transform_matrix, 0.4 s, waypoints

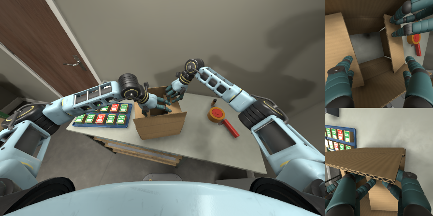R 538 -49 225, -6 42 -90, 13 -90 -43, 14, tips 18 -15 131, 19 15 131, -19 14 130, -19 -14 131. L 438 27 253, 19 -38 -90, -5 -92 38, 112, tips 19 66 131, 19 -65 132, -19 -67 131, -19 66 131. Base. Head 0 55. Camera 126 0 715, 57 0 -82, 0 -100 0
right matrix: 0.990 0.128 -0.063 0.538 0.143 -0.895 0.422 -0.049 -0.003 -0.427 -0.904 0.225; gripper: 0.014; thumb: 0.018 -0.015 0.131; index: 0.019 0.015 0.131; middle: -0.019 0.014 0.130; ring: -0.019 -0.014 0.131
left matrix: 0.980 -0.047 0.191 0.438 0.030 -0.923 -0.383 0.027 0.194 0.381 -0.904 0.253; gripper: 0.112; thumb: 0.019 0.066 0.131; index: 0.019 -0.065 0.132; middle: -0.019 -0.067 0.131; ring: -0.019 0.066 0.131
base: 0.000 0.000 0.000
head: 0.001 0.960

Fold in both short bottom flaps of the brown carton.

right matrix: 0.990 0.132 -0.056 0.537 0.143 -0.916 0.374 -0.041 -0.002 -0.378 -0.926 0.212; gripper: 0.015; thumb: 0.019 -0.015 0.131; middle: -0.019 0.015 0.131; ring: -0.019 -0.015 0.131
left matrix: 0.986 -0.032 0.162 0.439 -0.004 -0.985 -0.173 0.017 0.165 0.170 -0.972 0.215; thumb: 0.019 0.065 0.131; index: 0.019 -0.066 0.132; middle: -0.019 -0.064 0.132
